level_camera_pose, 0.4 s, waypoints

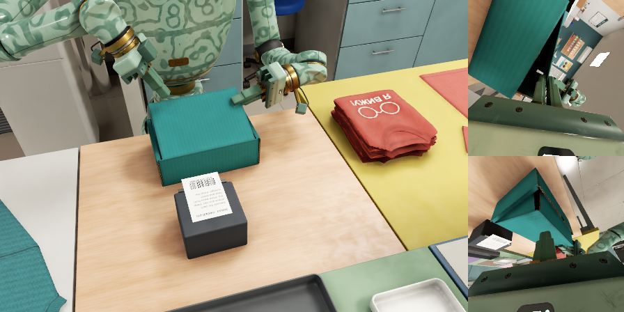R -166 492 739, 51 86 -4, 7 0 100, 0. L -2 540 765, -88 16 -44, 1 -93 -36, 5. Base. Camera 656, -1 68 73, 100 2 0
R459623435551586496507500600000 L500635441412516456501407464005 B500500500

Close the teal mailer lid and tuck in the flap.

R455628430551586498504500600000 L501634442411516457501407464020
